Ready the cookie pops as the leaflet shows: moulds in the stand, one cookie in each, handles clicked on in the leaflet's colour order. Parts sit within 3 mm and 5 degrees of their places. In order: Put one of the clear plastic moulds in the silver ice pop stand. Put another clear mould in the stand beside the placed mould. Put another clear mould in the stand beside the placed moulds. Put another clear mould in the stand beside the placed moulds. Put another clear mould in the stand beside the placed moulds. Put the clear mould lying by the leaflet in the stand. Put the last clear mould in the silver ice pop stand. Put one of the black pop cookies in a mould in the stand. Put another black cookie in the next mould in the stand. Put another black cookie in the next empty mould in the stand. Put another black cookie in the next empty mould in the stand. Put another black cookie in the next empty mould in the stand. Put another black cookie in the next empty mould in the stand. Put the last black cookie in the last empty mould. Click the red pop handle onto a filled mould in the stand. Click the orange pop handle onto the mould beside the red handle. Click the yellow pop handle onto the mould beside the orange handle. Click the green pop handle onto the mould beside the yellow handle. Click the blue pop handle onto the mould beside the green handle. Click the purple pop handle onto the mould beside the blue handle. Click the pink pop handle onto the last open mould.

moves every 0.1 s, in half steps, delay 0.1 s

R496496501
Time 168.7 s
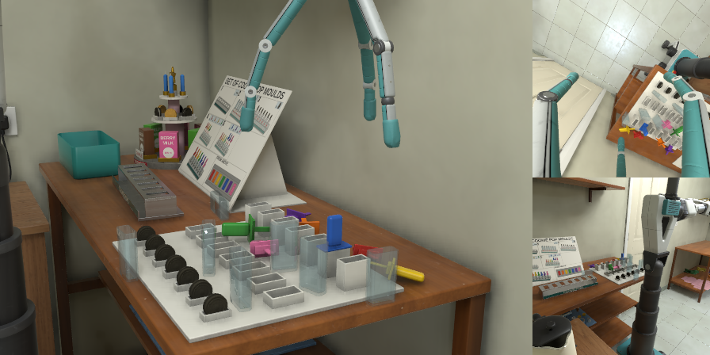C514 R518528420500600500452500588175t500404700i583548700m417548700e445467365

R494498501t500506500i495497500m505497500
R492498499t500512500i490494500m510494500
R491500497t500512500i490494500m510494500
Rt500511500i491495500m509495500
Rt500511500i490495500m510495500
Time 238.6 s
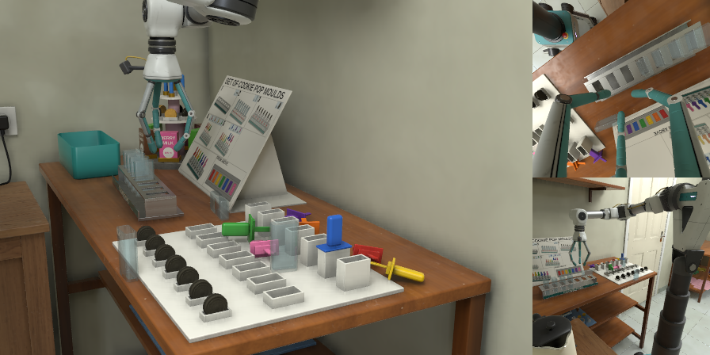C514 R442569591497600501563501578046t500470700i525514700m475515700e482488513

R577498365496606499500
R577496365496606499500
R576496363496608501500
R576496363498608500500
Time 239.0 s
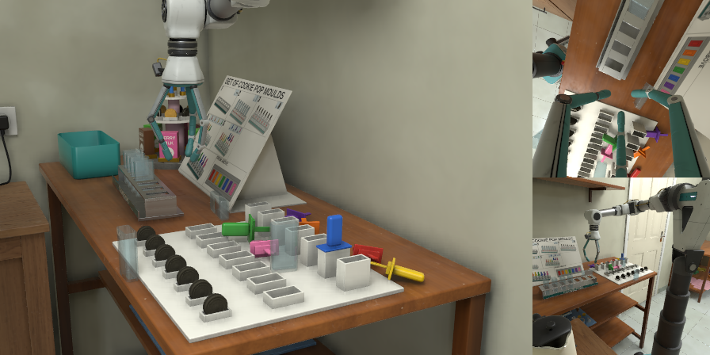C514 R457569567498600500597502524046t500470700i525514700m475515700e491479490

R576496363498608500500
R577496365498606500500
R577496365496606501500
R577496365498606500500e475402401
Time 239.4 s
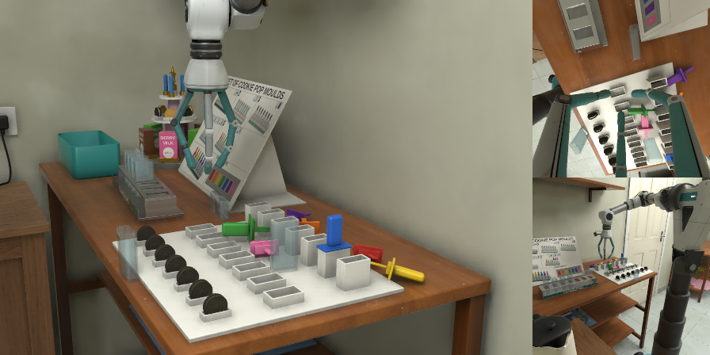C514 R471569544498600501591502459046t500470700i525514700m475515700e494460467

R577496365498606500500
R577496365498606500500
R577498365498606500500
R575498368498606498500
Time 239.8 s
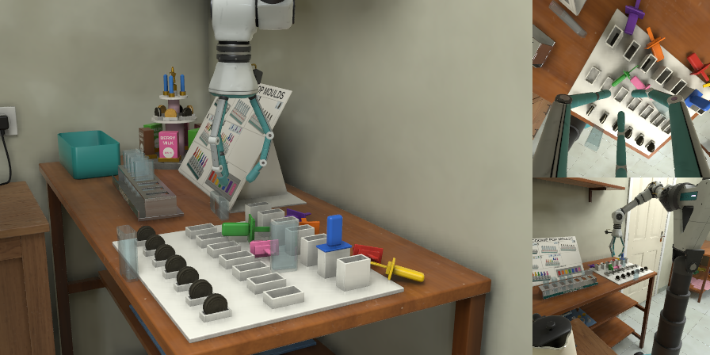C514 R486569520498600501548502412046t500470700i525514700m475515700e489443450

R572500372500600498500e461452438
R563506390500586498500
R549512415500566500500
R529516446500542500500
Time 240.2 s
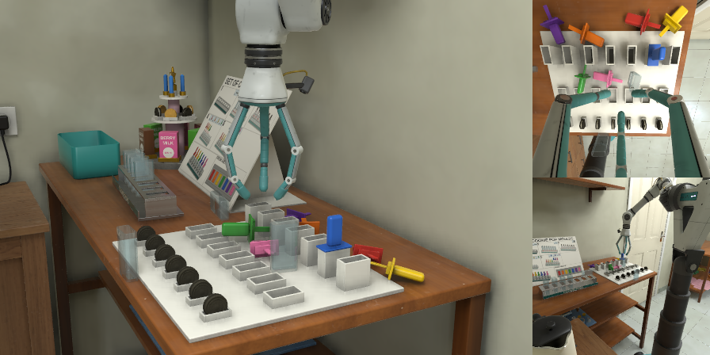C514 R498570499499600501491501400046t500470700i525514700m475515700e482432439

R514516475500522500500
hold
R498504498
hold
